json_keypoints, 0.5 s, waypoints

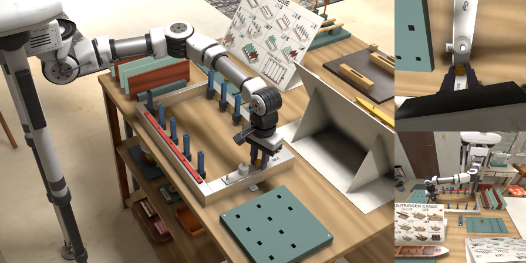R 644 -466 65, 0 0 -100, -29 96 0, 25. Base. Camera 12 -1184 992, 38 65 -65, 86 -51 0
{"arm": {"points": [644.3, -465.9, 184.9, 650.1, -487.6, 65.0, 637.3, -444.9, 64.9]}, "base": [0.0, 0.0, 0.000]}

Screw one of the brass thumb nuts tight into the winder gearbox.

{"arm": {"points": [644.0, -466.1, 186.1, 636.7, -473.5, 66.1, 650.8, -459.2, 66.0]}, "base": [0.0, -0.1, 0.000]}
